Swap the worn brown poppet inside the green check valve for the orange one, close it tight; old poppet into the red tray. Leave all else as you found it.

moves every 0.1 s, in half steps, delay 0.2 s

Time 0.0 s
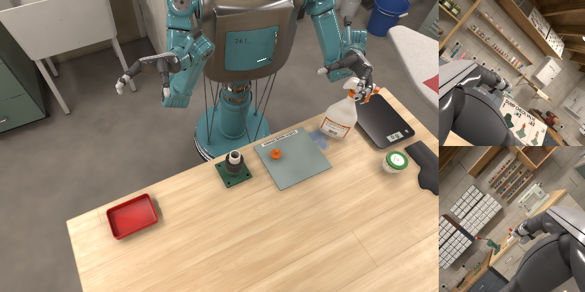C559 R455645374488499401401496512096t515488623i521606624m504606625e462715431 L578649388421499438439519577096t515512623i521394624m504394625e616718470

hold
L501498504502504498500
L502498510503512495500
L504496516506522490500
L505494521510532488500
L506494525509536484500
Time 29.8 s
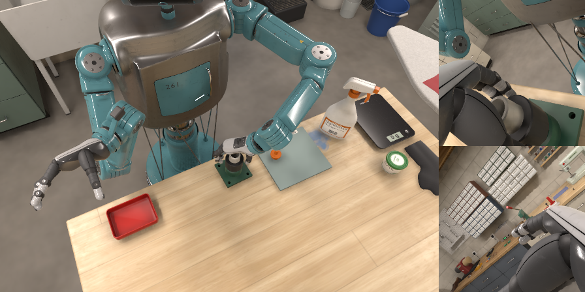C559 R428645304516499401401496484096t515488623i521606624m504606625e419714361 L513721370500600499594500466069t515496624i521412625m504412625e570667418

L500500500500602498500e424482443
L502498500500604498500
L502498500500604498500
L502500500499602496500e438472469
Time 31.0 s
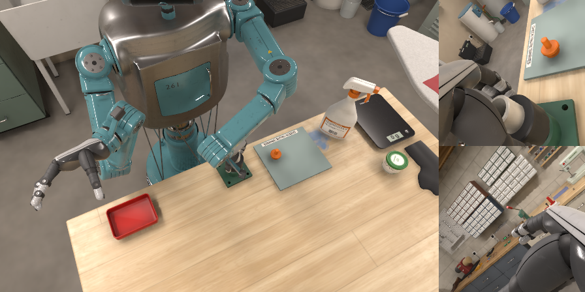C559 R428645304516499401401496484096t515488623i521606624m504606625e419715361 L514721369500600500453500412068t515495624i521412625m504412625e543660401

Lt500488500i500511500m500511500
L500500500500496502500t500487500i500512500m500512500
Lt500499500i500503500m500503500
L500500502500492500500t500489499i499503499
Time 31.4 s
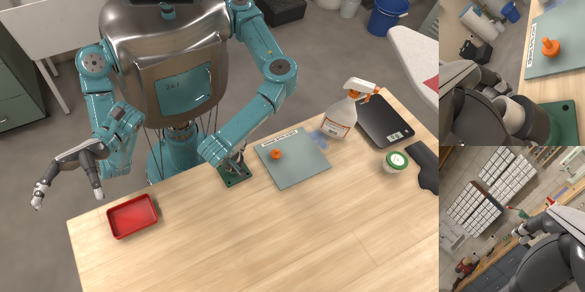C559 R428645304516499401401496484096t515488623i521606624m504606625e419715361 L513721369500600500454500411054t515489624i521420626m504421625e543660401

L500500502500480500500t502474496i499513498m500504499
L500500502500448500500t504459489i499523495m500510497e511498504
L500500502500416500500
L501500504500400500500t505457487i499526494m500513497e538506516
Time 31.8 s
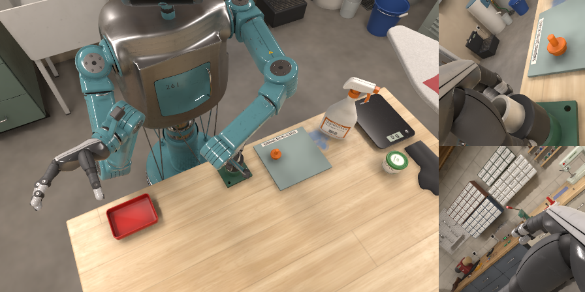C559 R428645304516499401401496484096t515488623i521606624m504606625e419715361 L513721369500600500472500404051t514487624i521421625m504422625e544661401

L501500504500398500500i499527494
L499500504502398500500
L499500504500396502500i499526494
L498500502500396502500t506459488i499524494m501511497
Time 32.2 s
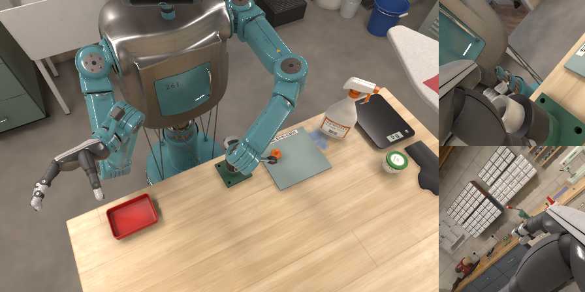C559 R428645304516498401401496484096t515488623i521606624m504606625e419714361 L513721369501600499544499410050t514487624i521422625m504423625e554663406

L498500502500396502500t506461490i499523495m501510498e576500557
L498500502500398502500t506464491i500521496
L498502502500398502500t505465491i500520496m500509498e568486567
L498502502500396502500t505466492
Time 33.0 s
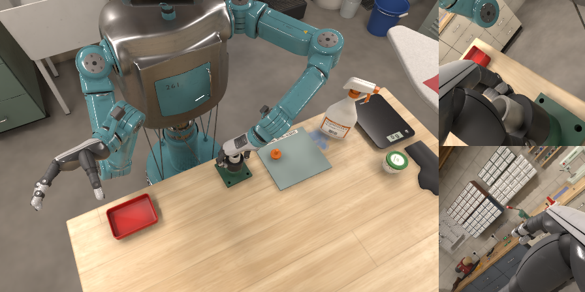C559 R428645304516498401401496484096t515488623i521606624m504606625e419715361 L513721369501600500593499537050t514487624i521421625m504422625e579656430

L497500503500462502500t505464491i499522496m501510498
hold
Lt506463490i499523495m501511497
hold
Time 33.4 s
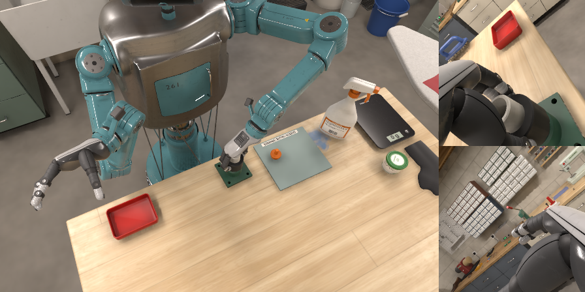C559 R428645304516498401401496484096t515488623i521606624m504606625e419715361 L513721369500600500578500563050t514487624i521421625m504422625e579648432

L500500500
hold
hold
hold
L500500500
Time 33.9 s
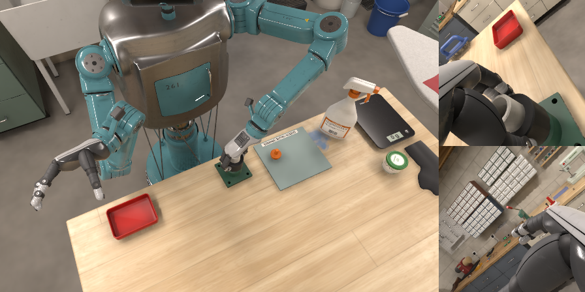C559 R428645304516499401401496484096t515488623i521606624m504606625e419715361 L514721369500600500578500563050t515487624i521421625m504422625e579648432

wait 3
L497500503t504467492i499521496m500510498
L495502503500502500500t502485498i499510499m500504499
L495502503500508500500t501500500i500499500m501500500
L495502503500516500500t500501500m501499500
L497502503500542500500t501501500i501498500m500498500e505556495
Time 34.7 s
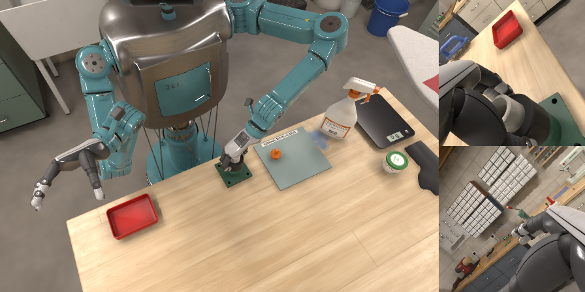C559 R428645304516499401401496484096t515488623i521606624m504606625e419715361 L513721369500600500579500562051t515488624i521421625m503422625e579649432

L498500502500568500500t501501500i500498500m500498500e501586487
L502502502500584500500t500502500i500496500m500496500
L500502500500594500500t499508500i500491500m500491500
L498498500500600500500t499506500i500494500
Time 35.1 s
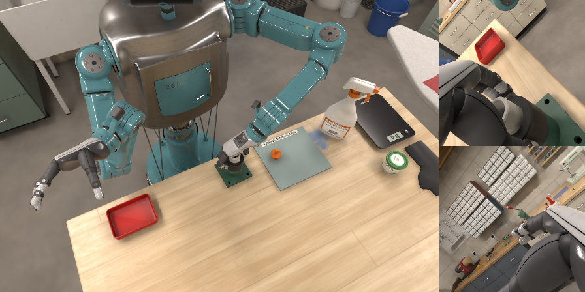C559 R428645304516499401401496484096t515488623i521606624m504606625e419715361 L513721369501600500596500529057t516491624i521418625m504419625e578662428

L498498502500604500500t500503500i500497500m500496500e438512432
L500500500500604500500t500499500
L502500500500602498500e424494435
L502500500502602498500e421484442
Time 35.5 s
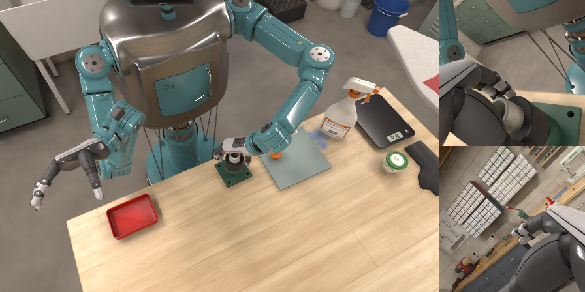C559 R428645304516499401401496484096t515488623i521606624m504606625e419715361 L513721370499600499590500456069t515496624i521412625m504412625e566667415

L502498500499602496500t500499500
L502500500499602496500e432486460
L502500500499604496500e435468467
L502500500499604496500
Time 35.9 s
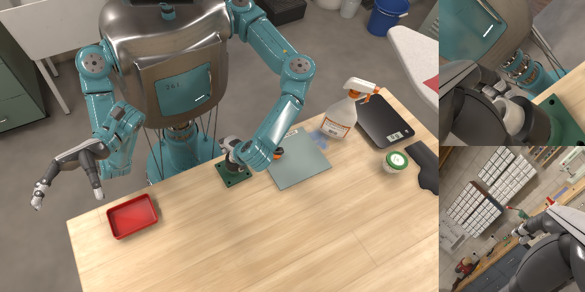C559 R428645304516499401401496485096t515488623i521606624m504606625e419715361 L513721370499600500535500406068t515495624i521412625m504412625e551664404

L503498497500602498500
L502500498500578498500e482500494
L502500500500538498500
L500500500
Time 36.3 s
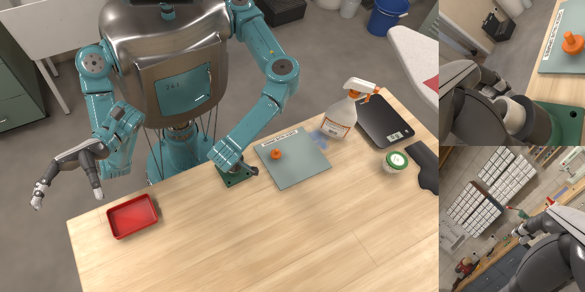C559 R428645304516498401401496484096t515488623i521606624m504606625e419715361 L514721370500600500462500408068t515495624i521412625m504412625e543661401

hold
hold
Lt500495500i500505500m500506500
L502500498498498500500t500489500i500511500m500511500
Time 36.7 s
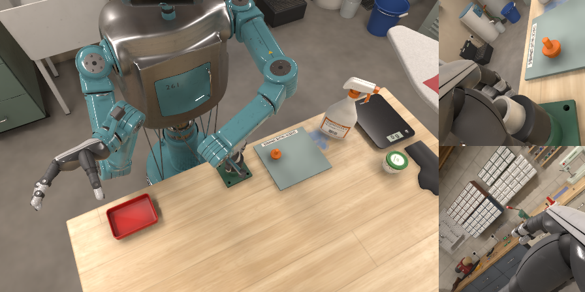C559 R428645304516499401401496484096t515488623i521606624m504606625e419715361 L513721370500600500453500412068t515495624i521412625m504412625e543661401

Lt500488500i500512500m500512500
L500500500500496500500t500499500i500507500m500506500
L500500502500492500500t501491499m500500499
L500500500500480500500t502474496i499513498m500504498
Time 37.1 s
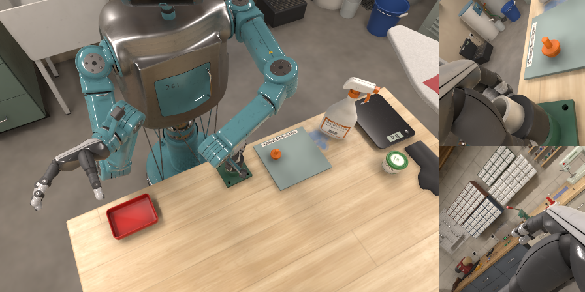C559 R428645304516498401401496484096t515488623i521606624m504606625e419715361 L514721369500600500455500411054t515490625i521421626m504421626e543661401

L498500500500448500500t504459490i499522495m500509497e507496503
L498500502500416500500i499523495m500510498e520494508
L498500502500402502500t504458488i499527493m500515497
L498500502500398502500e553510525
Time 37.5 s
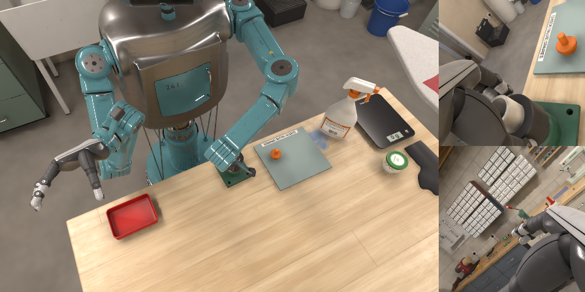C559 R428645304516499401401496484096t515488623i521606624m504606625e419715361 L513721369501600499490499401051t515487624i521421625m504422625e545661401

L498500502500396502500m501514497
L498500502500398502500t504458487
L498500502500398502500
L498500502500398502500t504460489i500525494m501512497
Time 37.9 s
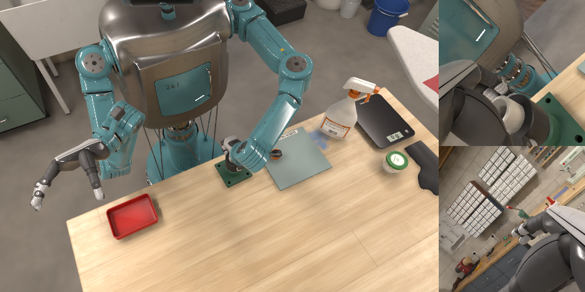C559 R428645304516499401401496484096t515488623i521606624m504606625e419715361 L513721369501600499561499420050t514488625i521422625m504423625e558663408

L498500500500396502500t504461489i499524494e574494563
L498502500500396502500t504463490i499523495m500511497
L498502500500398502500t505465491i499521495e558476565
L498502500500400502500t505466492i499521496m500510498
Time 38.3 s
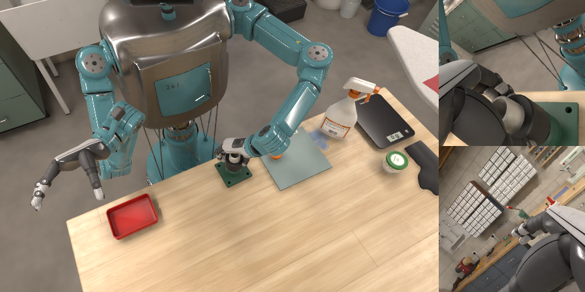C559 R428645304516499401401496484096t515488623i521606624m504606625e419715361 L513721369501600499599499485050t514488624i521422625m504422625e573662421

L498500500500410502500i499520496
L498502500498422502500t504467492e515444531
L498502500498436502500
L498502502500462502500
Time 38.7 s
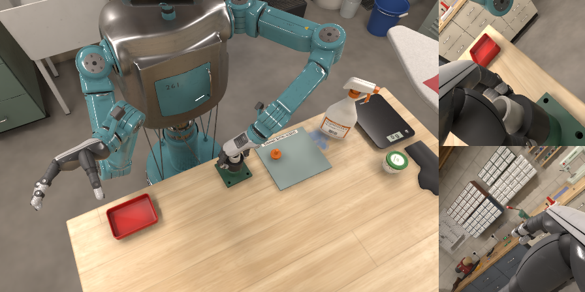C559 R428645304516498401401496484096t515488623i521606624m504606625e419715361 L513721369501600500587499549051t515488624i521422625m504422625e579653431

Lt504465492i499521496
Lt504464491i499522495m501511497
hold
L496502501t503474495i500516497m501508498
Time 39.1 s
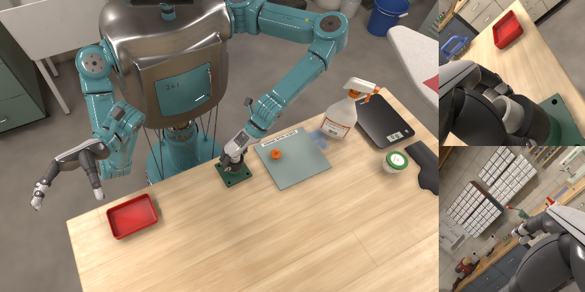C559 R428645304516499401401496484096t515488623i521606624m504606625e419715361 L513721369500600500578500563051t514488624i521422625m504422625e579648432

Lt501492500i500505500m500502500
L498502500500504500500t500501500i500499500m500499500
L498502502500510500500t500501500i500498500m500498500
L498502502500518500500t500501500i500498500m500498500
L498500500500546500500t500501500i500497500m500497500e505562493
L500500500500572500500t500505500i500494500m500494500
L502502500500588500500t501507500i500492500m500492500
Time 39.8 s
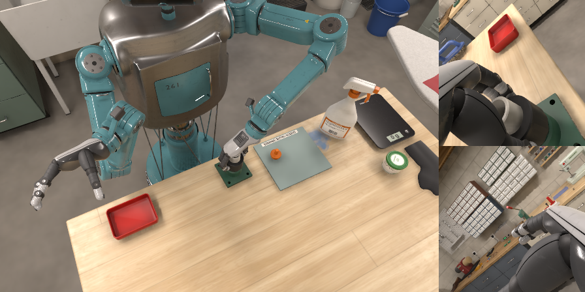C559 R428645304516498401401496484096t515488623i521606624m504606625e419715361 L513721369501600500584499554056t514491624i521419625m504420625e580655431

L500500500500598500500t501505500i500495500
L498500502500602500500t501501500
L500500502500604500500t500498500
L500500500500604498500e427504432
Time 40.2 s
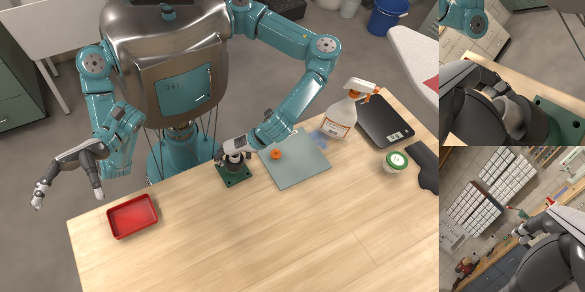C559 R428645304516499401401496484096t515488623i521606624m504606625e419715360 L513721369500600500599500490069t515497624i521412626m504412625e573665421

L500500500500602498500e425490439
L502500500500602498500e422482444
L502500500499602496500
L502500500499602496500e432486462
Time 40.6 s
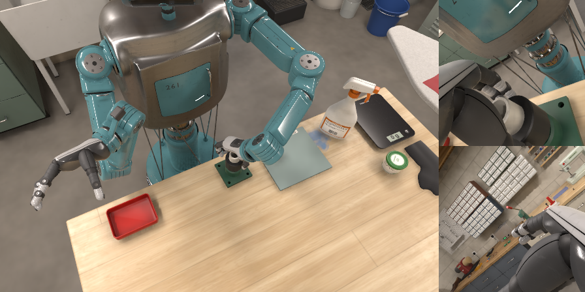C559 R428645304516499401401496485096t515488623i521606624m504606625e419714361 L513721370499600500564501424068t515495624i521412626m504412625e558665408

L502500498499604496500e438468471
L503500497499604496500
L504500499499602496500e469494489
L502500500500572498500
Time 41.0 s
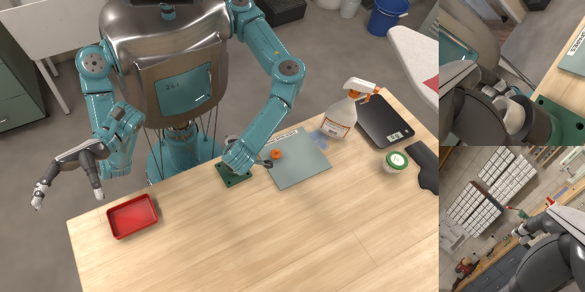C559 R428645304516499401401496485096t515488623i521606624m504606625e419715361 L513721370499600500493500400068t515495624i521412626m504412625e545661401

hold
L500500498498506500500
hold
Lm501501500
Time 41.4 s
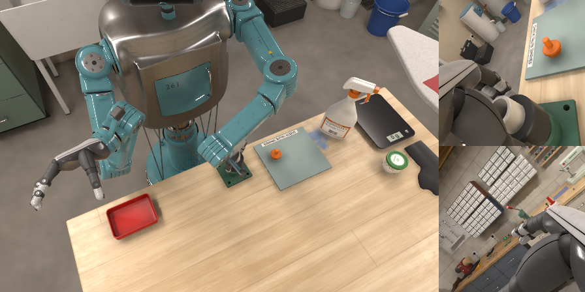C559 R428645304516498401401496484096t515488623i521606624m504606625e419715361 L513721370500600500453500412068t515495624i521412626m504412625e543661401

L502500502500498498500t500494500i500506500m501507500
Lt500488500i500511500m500512500
L500500500500498500500i500511500m500512500
L500500500500496500500t500499500i500499500m500499500
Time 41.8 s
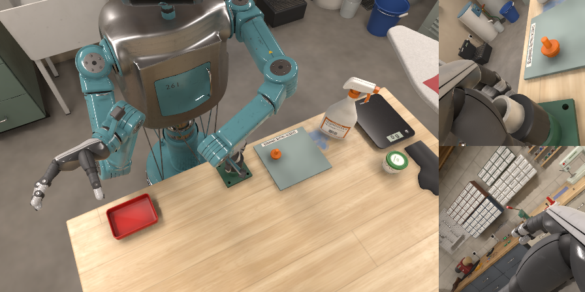C559 R428645304516499401401496484096t515488623i521606624m504606625e419715361 L514721370500600499453500412062t515492625i521415626m504415625e543661401

L500500502500492500500t501487499i500505499m500500499
L500500500500486500500t502472495i499515497m500505498
L500500500500460500500t504459490i499524495m500512497e504498501
L500500502500424500500e518496506
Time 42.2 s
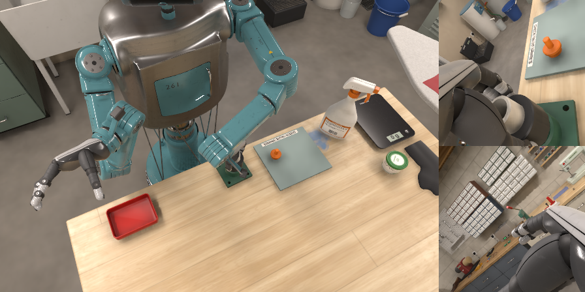C559 R428645304516499401401496484096t515488623i521606624m504606625e419715361 L513721369500600499457499410054t514489625i521420625m504420625e543661401

L501500504500404500500t505458488i499527494m500515497
L500500502500398502500e548506520
L498500502500396502500m501513497
L498500502500396502500
